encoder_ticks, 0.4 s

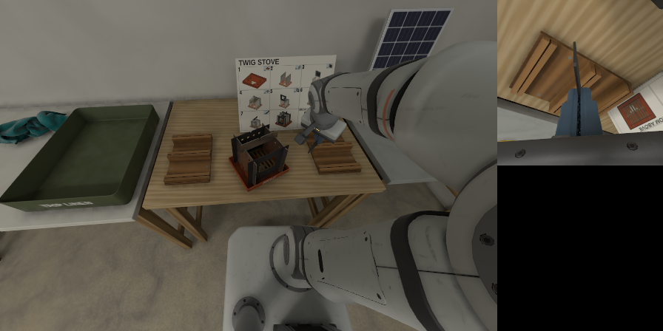R joints 5 -15 135 -22 44 54, 395 -89 156, 29 -29 -91, 71 71 0, 1. Torso joints 343. Base. Camera -4 150 564, 58 0 -81, 0 -100 0
2107,1872,3583,1794,2545,2659,1,343,0,0,2048

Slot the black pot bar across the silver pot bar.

2060,1834,3561,1884,2556,2429,0,343,0,0,2048
